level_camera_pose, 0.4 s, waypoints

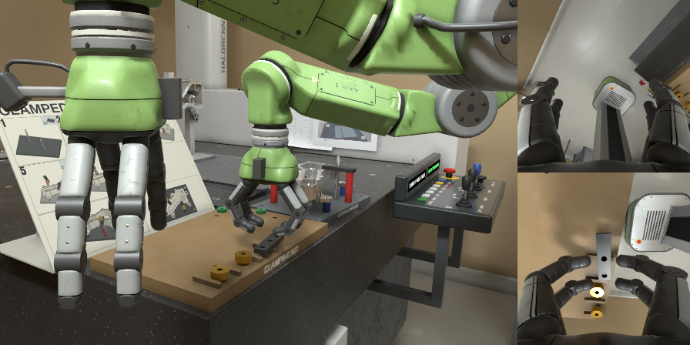R 20 251 716, 0 100 0, 92 0 -40, 32, tips 19 -24 131, 18 24 131, -18 24 130, -18 -24 130. L -108 133 343, 0 100 0, -9 0 100, 126, tips 18 74 147, 18 -74 147, -18 -74 147, -18 74 147. Base. Camera 1157, 0 20 98, 100 -2 0
R505563429500600500592500460032t500500500i500500500m500500500r500500500 L473533336500600500491500600126t500500500i500500500m500500500r500500500 B500500500

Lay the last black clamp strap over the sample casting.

R505569429t500502500i500498500m500499500r500501500
